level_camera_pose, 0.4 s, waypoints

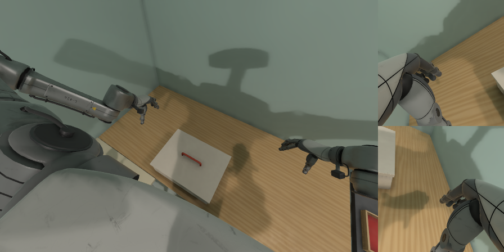R 453 590 246, -6 100 -3, -38 0 92, 104, tips 9 -10 133, 25 109 136, 7 112 136, -11 113 131. L -205 571 488, 0 100 0, -42 0 -91, 104, tips 9 10 133, 25 -112 135, 6 -113 136, -12 -113 131. Base. Head 28 54. Camera 813, 0 81 58, 100 0 0
R613647312494600497462500592104t500500500i500500500m500500500r500500500 L449643372500600500458500409104t500500500i500500500m500500500r500500500 B500500500 E500500

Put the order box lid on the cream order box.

R614647311494600497462500592103i500502500 L449643372500600500458500409103t499500500
